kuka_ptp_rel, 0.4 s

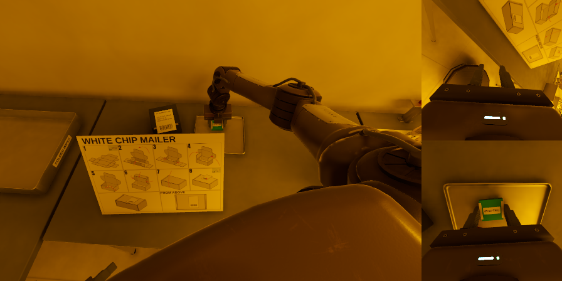R joints 57 28 -68 35 -61 -23 -68, 604 -328 18, 11 -6 -99, -45 -89 1, 53. L joints 43 88 -118 127 14 -7 -83, 259 208 88, 42 -52 -74, 0 -82 57, 35. Torso joints 849. Base. Camera 117 -33 748, 48 -26 -83, -47 -88 0

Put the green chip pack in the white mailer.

R: PTP_REL {A1 -3.51, A2 12.04, A3 4.08, A4 22.17, A5 -6.90, A6 -2.81, A7 11.40}
R: GRIP(49.1)
L: PTP_REL {A1 -0.07, A2 0.05, A3 -0.06, A4 0.10, A5 0.13, A6 -0.03, A7 -0.14}
